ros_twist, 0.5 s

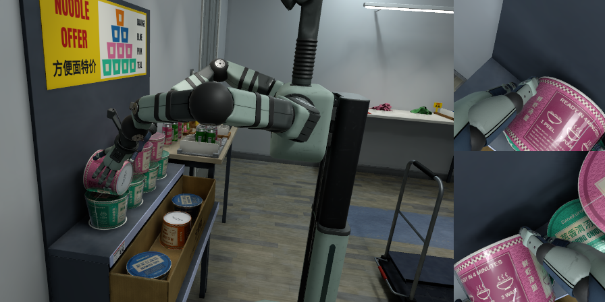R 615 89 422, 9 96 -26, 46 -27 -84, 35, tips 58 74 73, 28 116 86, 4 127 88, -18 117 87. L 599 181 430, 29 -88 -39, -46 -48 74, 35, tips 57 -74 73, 28 -119 84, 4 -124 91, -19 -120 84. Base. Camera 154 1096 773, 11 -95 -29, -99 -13 7

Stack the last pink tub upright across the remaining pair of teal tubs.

right_twist: {linear: {x: 0.045, y: -0.004, z: -0.007}, angular: {x: 0.24, y: 0.62, z: 0.01}}
right_gripper: {position: 0.035}
right_thumb: {thumb_x: 0.000, thumb_y: 0.000, thumb_z: 0.000}
right_index: {index_x: 0.000, index_y: 0.000, index_z: 0.000}
right_middle: {middle_x: 0.000, middle_y: 0.000, middle_z: 0.000}
right_ring: {ring_x: 0.000, ring_y: 0.000, ring_z: 0.000}
left_twist: {linear: {x: 0.047, y: -0.021, z: 0.013}, angular: {x: 0.09, y: 0.56, z: -0.03}}
left_gripper: {position: 0.035}
left_thumb: {thumb_x: 0.000, thumb_y: 0.000, thumb_z: 0.000}
left_index: {index_x: 0.000, index_y: 0.000, index_z: 0.000}
left_middle: {middle_x: 0.000, middle_y: 0.000, middle_z: 0.000}
left_ring: {ring_x: 0.000, ring_y: 0.000, ring_z: 0.000}
cmd_vel: {linear: {x: 0.000, y: 0.000}, angular: {z: 0.000}}
